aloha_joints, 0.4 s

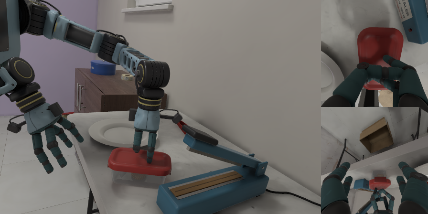R joints 52 21 -91 126 -161 94 172, 352 33 76, 53 15 -83, -28 96 0, 105, tips 19 -61 131, 19 61 131, -19 61 132, -19 -61 131. L joints 74 25 -84 75 -104 86 -25, 536 120 80, 1 0 -100, 27 -96 0, 0, tips 19 26 132, 19 33 83, -19 -6 120, -19 2 119. Torso joints 648. Camera 682 -400 387, -21 93 -30, 96 26 14
[1.292, 0.433, -1.459, 1.304, -1.820, 1.503, -0.433, 0.00, 0.019, 0.026, 0.132, 0.019, 0.033, 0.083, -0.019, -0.006, 0.120, -0.019, 0.002, 0.119, 0.909, 0.372, -1.589, 2.193, -2.809, 1.642, 3.010, 0.94, 0.019, -0.061, 0.131, 0.019, 0.061, 0.131, -0.019, 0.061, 0.132, -0.019, -0.061, 0.131, 0.648]

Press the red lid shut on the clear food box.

[1.274, 0.423, -1.468, 1.277, -1.829, 1.481, -0.446, 0.00, 0.019, 0.000, 0.128, 0.019, 0.023, 0.019, -0.019, 0.022, 0.014, -0.019, -0.021, 0.012, 0.910, 0.371, -1.586, 2.188, -2.805, 1.639, 3.007, 0.95, 0.019, -0.062, 0.131, 0.019, 0.061, 0.131, -0.019, 0.061, 0.132, -0.019, -0.061, 0.131, 0.648]
